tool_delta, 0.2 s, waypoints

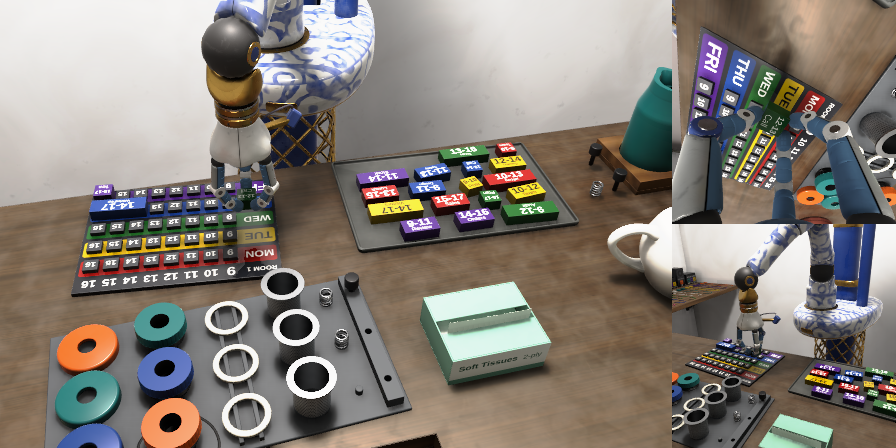R -130 621 756, -1 100 1, 10 1 -99, 27, tips 0 -35 147, 14 7 147, -12 6 147. Base. Camera 706, 1 66 75, 100 -1 0

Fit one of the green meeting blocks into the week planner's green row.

R435491508500499499485t500507498i501497500m500497499 B500500500
